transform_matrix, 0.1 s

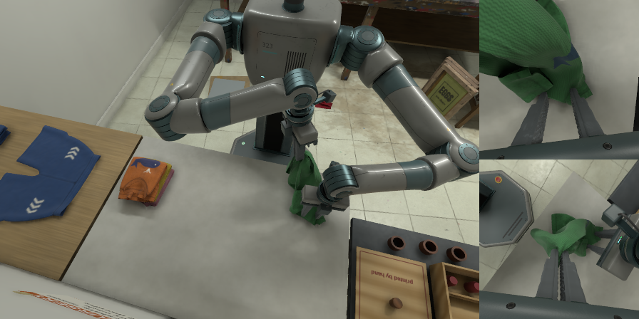R 436 114 221, 0 17 -98, 87 49 9, 5. L 541 203 38, 0 -6 -100, -10 99 -6, 37. Base. Camera 882 56 875, -50 -15 -85, -25 97 -2
right matrix: -0.500 0.866 0.001 0.436 0.853 0.492 0.173 0.114 0.149 0.087 -0.985 0.221; gripper: 0.005
left matrix: -0.995 -0.100 -0.001 0.541 -0.100 0.993 -0.061 0.203 0.007 -0.060 -0.998 0.038; gripper: 0.037
base: 0.000 0.000 0.000

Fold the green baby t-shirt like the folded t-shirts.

right matrix: -0.497 0.868 0.001 0.436 0.854 0.489 0.175 0.114 0.151 0.088 -0.985 0.221; gripper: 0.000
left matrix: -0.995 -0.099 0.005 0.540 -0.100 0.994 -0.046 0.198 0.000 -0.047 -0.999 0.033
